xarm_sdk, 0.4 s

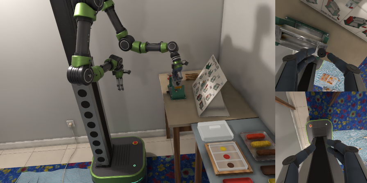R 145 -16 962, -1 -4 -100, 0 -100 4, 28, tips 0 -23 146, 12 22 147, -12 22 147. L 555 18 955, -1 1 -100, 28 -96 -1, 31, tips 0 25 146, 12 -24 147, -12 -24 146. Base. Camera 362 -1308 1659, -7 86 -50, 99 1 -12
right.set_servo_cartesian([145.3, -15.9, 962.0, 177.9, 0.5, -0.2])
right.set_gripper_position(192)
right.move_thumb(0.0, -23.5, 145.8)
right.move_index(11.5, 21.8, 146.8)
right.move_middle(-11.5, 22.3, 146.9)
left.set_servo_cartesian([555.0, 17.9, 955.5, -179.4, 0.2, 16.5])
left.set_gripper_position(211)
left.move_thumb(0.0, 24.6, 145.6)
left.move_index(11.5, -23.8, 146.7)
left.move_middle(-11.5, -23.7, 146.4)
base.move(0.0, 0.0, 0.0)

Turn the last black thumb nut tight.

right.set_servo_cartesian([145.6, -16.0, 961.9, 178.0, 0.5, -0.2])
right.set_gripper_position(193)
right.move_thumb(0.0, -23.3, 145.8)
right.move_index(11.5, 21.9, 146.8)
right.move_middle(-11.5, 22.4, 146.8)
left.set_servo_cartesian([556.3, 16.4, 949.5, -180.2, -0.1, 56.3])
left.move_thumb(0.0, 24.5, 145.6)
left.move_index(11.5, -23.9, 146.6)
left.move_middle(-11.5, -23.7, 146.7)
base.move(0.0, 0.1, 0.0)
